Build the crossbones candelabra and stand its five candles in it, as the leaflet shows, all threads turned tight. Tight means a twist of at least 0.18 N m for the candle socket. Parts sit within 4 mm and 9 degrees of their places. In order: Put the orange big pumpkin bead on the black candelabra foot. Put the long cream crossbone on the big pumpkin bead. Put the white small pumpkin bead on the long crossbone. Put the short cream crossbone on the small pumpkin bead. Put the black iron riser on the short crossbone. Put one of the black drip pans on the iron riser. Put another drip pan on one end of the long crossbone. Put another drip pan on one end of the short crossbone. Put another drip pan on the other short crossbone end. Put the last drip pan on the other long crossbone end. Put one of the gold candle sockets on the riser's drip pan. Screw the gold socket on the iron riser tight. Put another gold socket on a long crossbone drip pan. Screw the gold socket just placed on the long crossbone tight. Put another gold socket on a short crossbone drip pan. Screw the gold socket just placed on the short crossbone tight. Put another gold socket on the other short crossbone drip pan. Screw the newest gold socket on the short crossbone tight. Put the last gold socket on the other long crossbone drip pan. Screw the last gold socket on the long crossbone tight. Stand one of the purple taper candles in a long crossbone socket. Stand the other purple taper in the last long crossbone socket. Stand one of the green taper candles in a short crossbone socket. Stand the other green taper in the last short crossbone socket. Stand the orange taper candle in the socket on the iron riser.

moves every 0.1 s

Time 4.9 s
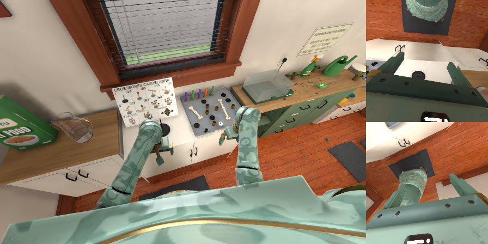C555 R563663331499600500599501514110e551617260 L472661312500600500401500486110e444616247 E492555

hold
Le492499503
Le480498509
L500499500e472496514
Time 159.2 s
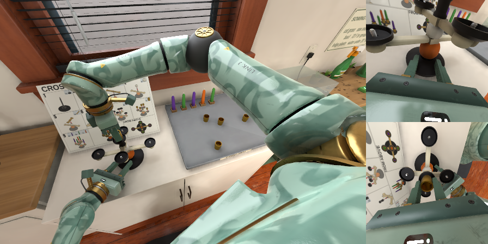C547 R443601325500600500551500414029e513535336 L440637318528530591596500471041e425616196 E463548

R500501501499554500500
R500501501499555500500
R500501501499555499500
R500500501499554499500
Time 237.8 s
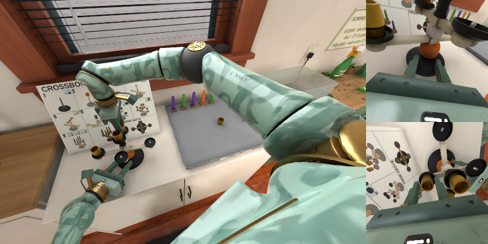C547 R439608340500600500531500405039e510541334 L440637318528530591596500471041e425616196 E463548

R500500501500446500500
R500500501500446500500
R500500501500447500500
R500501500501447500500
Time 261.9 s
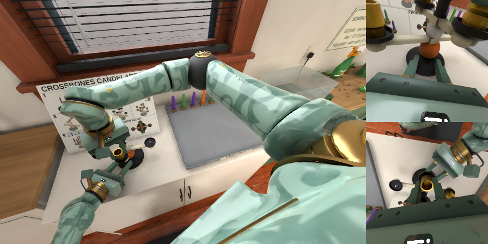C547 R447608310500600500415500447029e514548336 L440636318528530591596500471041e425616196 E463548

R500500501499552500500
R500500501499553500500
R500500501499553500500e502517498
R500500501499552500500
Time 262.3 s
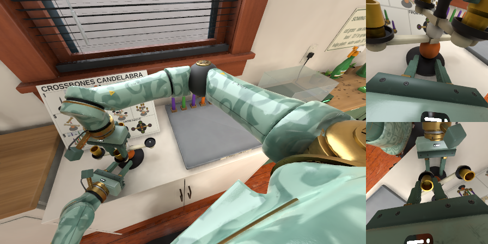C547 R447608310500600500403500524029e514554336 L440637318528530591596500471041e425616196 E463548

R499500501499552500500
R499500501499553500500
R499500501499553500500
R499500501499552500500
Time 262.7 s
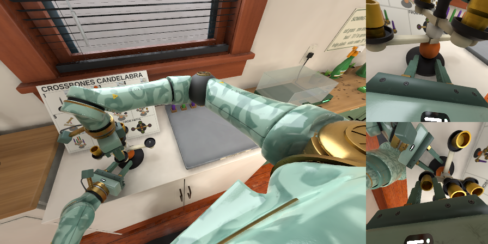C547 R447608310500600500450500587029e514560335 L440637318528530591596500471041e425616196 E463548

R499500501499552500500
R499500501499541500500
R499500502499520500500
hold
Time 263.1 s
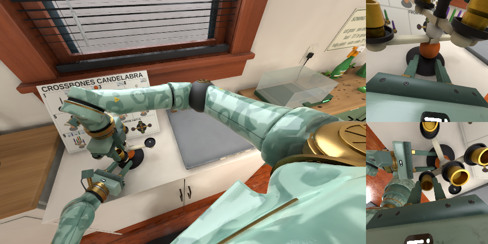C547 R447608310500600500505500600029e514565333 L440637318528530591596500471041e425616196 E463548

hold
R498500502500499500510
hold
hold
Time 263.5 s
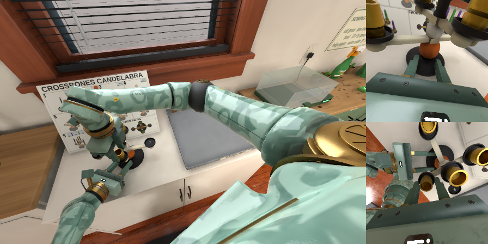C547 R447608310500600500505500600039e514564333 L440637318528530591596500471041e425616196 E463548

R500500500
R500500500500496500500
R500500500500477500500
R500500500500457500500
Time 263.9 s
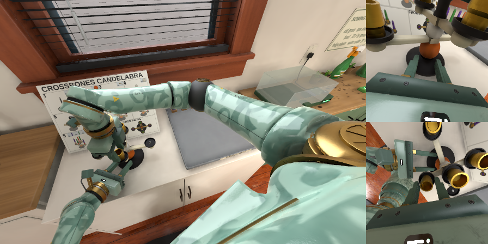C547 R447608310500600500490500599039e514563334 L440637318528530591596500471041e425616196 E463548

R500500501500448500500
R500500501500447500500
R500500501501447501500
R500500500501446501500
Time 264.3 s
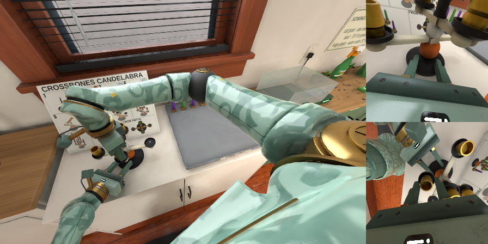C547 R447608310500600500422500562039e514556335 L440637318528530591596500471041e425616196 E463548

R500500500500446500500e499489502
R499500500500447500500
R499500501500447501500
R500500501501446501500
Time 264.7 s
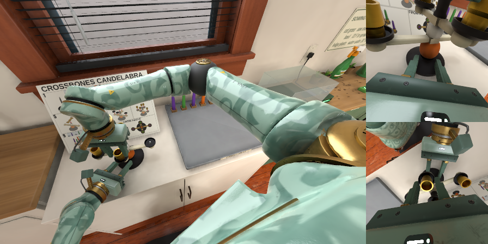C547 R447608310500600500401500485039e514551336 L440637318528530591596500471041e425616196 E463548

R500500500501447501500
R499500500500447500500
R499500501500446500500
R500500501501446501500
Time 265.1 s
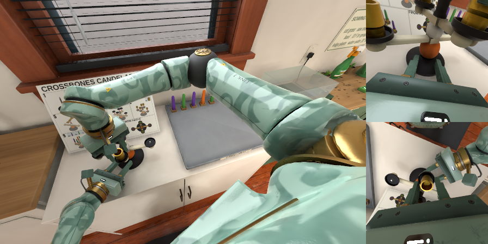C547 R447608310500600500443500418039e513545336 L440637318528530591596500471041e425616196 E463548

R500500500501447501500
R500500500500447500500
R500500501500447500500
R500500501500447501500
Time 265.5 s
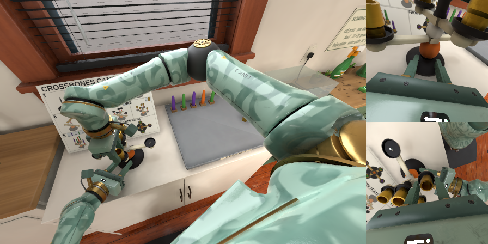C547 R447608310500600500511500401039e513540336 L440637318528530591596500471041e425616196 E463548

R500501501500446501500
R499500501501446501500
R500500500501447500500
R500500500501447500500e499495499
